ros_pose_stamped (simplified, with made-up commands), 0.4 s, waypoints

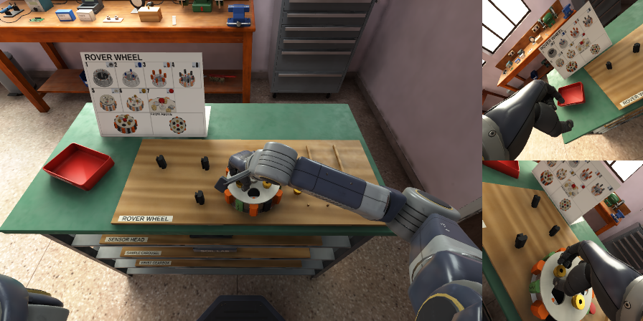R 450 3 98, -1 1 -100, 89 46 0, 29, tips 15 25 124, 23 69 125, 6 69 125, -10 41 64, -22 39 59. L 357 500 303, 0 0 -100, -100 0 0, 25, tips 15 -19 125, 15 -75 126, 6 -44 75, -10 -40 66, -21 -39 59. Base. Head 0 52. Camera 108 1 637, 61 0 -79, 0 -100 0
right_pose: {position: {x: 0.4499, y: 0.0032, z: 0.0982}, orientation: {x: -0.519, y: -0.854, z: -0.001, w: 0.005}}
right_gripper: {position: 0.0291}
right_thumb: {thumb_x: 0.0153, thumb_y: 0.0248, thumb_z: 0.1241}
right_index: {index_x: 0.0234, index_y: 0.0688, index_z: 0.1252}
right_middle: {middle_x: 0.0062, middle_y: 0.0689, middle_z: 0.1247}
right_ring: {ring_x: -0.0097, ring_y: 0.0409, ring_z: 0.0644}
right_little: {little_x: -0.0215, little_y: 0.0392, little_z: 0.0591}
left_pose: {position: {x: 0.3572, y: 0.5000, z: 0.3027}, orientation: {x: 0.707, y: -0.707, z: 0.000, w: 0.001}}
left_gripper: {position: 0.0252}
left_thumb: {thumb_x: 0.0153, thumb_y: -0.0190, thumb_z: 0.1247}
left_index: {index_x: 0.0152, index_y: -0.0749, index_z: 0.1256}
left_middle: {middle_x: 0.0062, middle_y: -0.0436, middle_z: 0.0746}
left_ring: {ring_x: -0.0103, ring_y: -0.0401, ring_z: 0.0662}
left_little: {little_x: -0.0212, little_y: -0.0391, little_z: 0.0594}
base: {forward: 0.0000, left: 0.0000, turn_left: 0.000}
head: {pan: 0.002, tilt: 0.907}

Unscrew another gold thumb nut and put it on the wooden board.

right_pose: {position: {x: 0.4505, y: 0.0038, z: 0.0976}, orientation: {x: -0.831, y: -0.556, z: 0.000, w: 0.001}}
right_gripper: {position: 0.0209}
right_thumb: {thumb_x: 0.0153, thumb_y: 0.0288, thumb_z: 0.1241}
right_index: {index_x: 0.0234, index_y: 0.0648, index_z: 0.1252}
right_middle: {middle_x: 0.0062, middle_y: 0.0649, middle_z: 0.1247}
right_ring: {ring_x: -0.0097, ring_y: 0.0399, ring_z: 0.0657}
right_little: {little_x: -0.0209, little_y: 0.0393, little_z: 0.0584}
left_pose: {position: {x: 0.3573, y: 0.5003, z: 0.3024}, orientation: {x: 0.707, y: -0.707, z: 0.000, w: 0.002}}
left_gripper: {position: 0.0253}
left_thumb: {thumb_x: 0.0152, thumb_y: -0.0191, thumb_z: 0.1247}
left_index: {index_x: 0.0151, index_y: -0.0750, index_z: 0.1257}
left_middle: {middle_x: 0.0063, middle_y: -0.0437, middle_z: 0.0749}
left_ring: {ring_x: -0.0104, ring_y: -0.0402, ring_z: 0.0664}
left_little: {little_x: -0.0209, little_y: -0.0391, little_z: 0.0592}
base: {forward: 0.0001, left: 0.0000, turn_left: 0.000}
head: {pan: 0.003, tilt: 0.907}
